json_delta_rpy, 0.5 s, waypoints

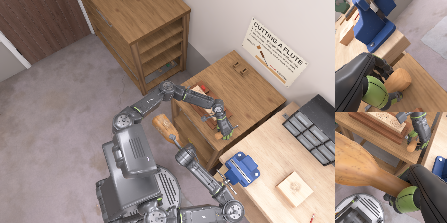R 267 40 1037, -38 15 -91, 90 28 -32, 0, tips 13 50 118, 20 40 121, 5 35 117, -11 44 118, -27 46 108. L 559 85 887, 5 0 -100, -10 100 -1, 32, tips 18 -22 124, 21 -69 125, 4 -68 126, -13 -63 121, -28 -65 110. Base. Camera 107 -254 2278, 14 39 -91, 93 -37 -2

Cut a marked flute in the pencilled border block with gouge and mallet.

{"right": {"position": {"x": -0.1, "y": 0.5, "z": 2.1}, "rotation": {"roll": 1.3, "pitch": 0.2, "yaw": 0.0}, "thumb": {"thumb_x": 9.0, "thumb_y": 29.9, "thumb_z": -18.0}, "index": {"index_x": -3.2, "index_y": -24.8, "index_z": -17.9}, "middle": {"middle_x": -0.5, "middle_y": -0.3, "middle_z": 0.6}, "ring": {"ring_x": -0.4, "ring_y": -0.5, "ring_z": 0.3}, "little": {"little_x": 0.6, "little_y": 0.0, "little_z": 0.0}}, "left": {"position": {"x": -0.2, "y": -0.5, "z": 6.3}, "rotation": {"roll": 0.0, "pitch": 0.0, "yaw": 0.1}, "grip": 0.17, "thumb": {"thumb_x": 1.9, "thumb_y": -50.2, "thumb_z": -26.0}, "index": {"index_x": -0.9, "index_y": 28.5, "index_z": -11.5}, "middle": {"middle_x": 0.5, "middle_y": 17.5, "middle_z": -7.5}, "ring": {"ring_x": 1.1, "ring_y": 6.1, "ring_z": -2.0}, "little": {"little_x": -0.1, "little_y": 0.2, "little_z": 0.0}}, "base": {"forward": 0.1, "left": 0.1, "turn_left": 0.0}}
